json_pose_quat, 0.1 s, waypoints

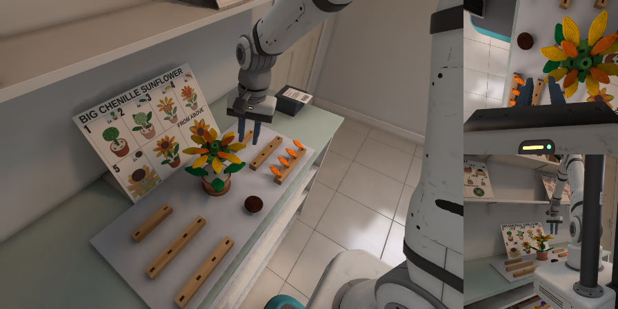R 482 -184 220, -3 6 -100, 92 38 -1, 26. Base. Camera 218 222 644, 43 -55 -71, -78 -63 2
{"arm": {"position": [0.482, -0.184, 0.220], "rotation": [0.029, -0.555, -0.831, -0.016], "gripper": 0.026}, "base": [0.000, 0.000, 0.000]}

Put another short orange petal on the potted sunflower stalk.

{"arm": {"position": [0.469, -0.210, 0.204], "rotation": [0.020, -0.737, -0.675, -0.011]}}
